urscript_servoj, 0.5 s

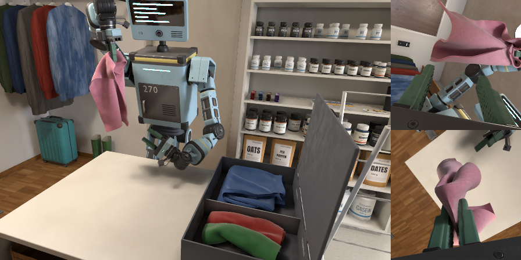R joints 134 -1 -93 42 -57 114 -111, 477 -23 1361, -10 4 -99, 34 94 1, 8. L joints 27 21 -24 76 -29 75 -7, 444 113 1014, 8 -85 52, 11 53 84, 56. Torso joints 508. Base. Camera 1450 672 1467, -89 -28 -35, -32 95 4
servoj([2.3465, -0.0131, -1.6283, 0.7298, -0.9909, 1.9981, -1.9314]) # right
rq_move(237) # right
servoj([0.4742, 0.3721, -0.4146, 1.3296, -0.5111, 1.3050, -0.1220]) # left
rq_move(126) # left
set_torso([0.508])
set_base([0.000, 0.000, 0.0000])

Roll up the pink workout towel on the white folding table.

servoj([2.3345, -0.0328, -1.6154, 0.7019, -1.0197, 2.0162, -2.0938]) # right
rq_move(245) # right
servoj([0.4467, 0.4173, -0.4938, 1.4176, -0.4396, 1.1673, 0.1904]) # left
rq_move(140) # left
set_base([0.000, 0.000, -0.0001])
